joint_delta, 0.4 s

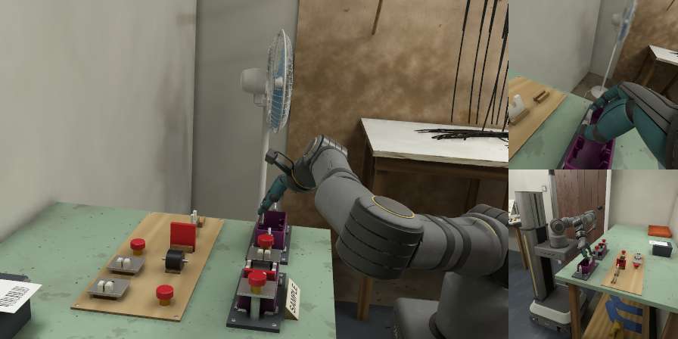R joints -44 78 -101 128 103 51 8, 430 -267 82, 55 -2 -83, -5 -100 -1, 14, tips 14 21 104, 14 58 105, 5 38 53. Torso joints 436. Base. Camera 386 771 485, 6 -95 -30, -99 -8 6

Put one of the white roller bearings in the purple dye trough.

R502516519507530498491486t501517495i502483495m500500501 B500500500
